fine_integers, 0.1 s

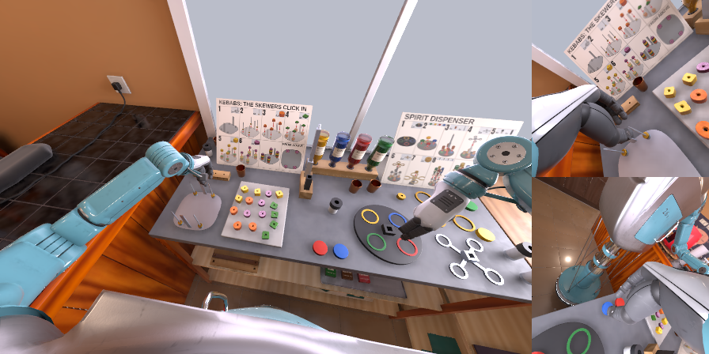R 347 -313 202, 0 0 -100, -59 81 0, 10, tips 15 29 124, 16 65 125, 6 44 74. L 498 289 126, 0 0 -100, -100 0 0, 19, tips 15 -30 124, 21 -64 125, 4 -64 125. Base. Head 9 49. Camera 111 12 622, 65 10 -75, 15 -99 0
34714,-31310,20220,-9739,29867,-18,1021,1532,2894,12438,1553,6462,12547,612,4368,7448,49801,28873,12556,22225,-22188,-12,1888,1545,-2988,12426,2109,-6356,12523,395,-6397,12542,0,0,0,1489,8492

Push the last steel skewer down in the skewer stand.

34717,-31310,20219,-9740,29867,-19,1036,1448,2897,12485,1486,6485,12585,605,4362,7392,49785,28972,11056,22225,-22185,-15,960,1545,-3488,12426,2109,-5956,12523,395,-5897,12542,1,-1,0,1505,8498
